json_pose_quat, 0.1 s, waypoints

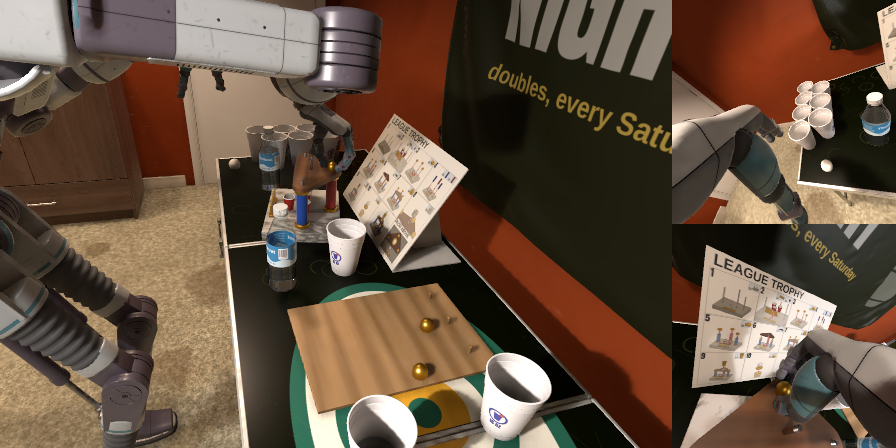R 641 170 178, 1 -1 -100, 79 -62 2, 27, tips 20 33 153, 34 80 154, 8 80 154. L 314 581 284, 2 2 -100, -87 -50 -3, 119, tips 21 14 152, 30 -130 154, 6 -130 154. Base. Camera 333 -846 624, 26 81 -52, 96 -28 5
{"right": {"position": [0.641, 0.170, 0.178], "rotation": [0.009, 0.899, 0.437, 0.002], "gripper": 0.027, "thumb": [0.020, 0.033, 0.153], "index": [0.034, 0.080, 0.154], "middle": [0.008, 0.080, 0.154]}, "left": {"position": [0.314, 0.581, 0.284], "rotation": [0.013, -0.866, 0.500, -0.003], "gripper": 0.119, "thumb": [0.021, 0.014, 0.152], "index": [0.030, -0.130, 0.154], "middle": [0.006, -0.130, 0.154]}, "base": [0.000, 0.000, 0.000]}

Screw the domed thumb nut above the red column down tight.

{"right": {"position": [0.640, 0.170, 0.178], "rotation": [0.002, 0.690, 0.723, 0.006], "gripper": 0.034, "thumb": [0.021, 0.031, 0.153], "index": [0.034, 0.084, 0.154], "middle": [0.009, 0.085, 0.154]}, "left": {"position": [0.314, 0.580, 0.285], "rotation": [0.012, -0.864, 0.503, -0.004]}, "base": [0.000, 0.000, 0.001]}
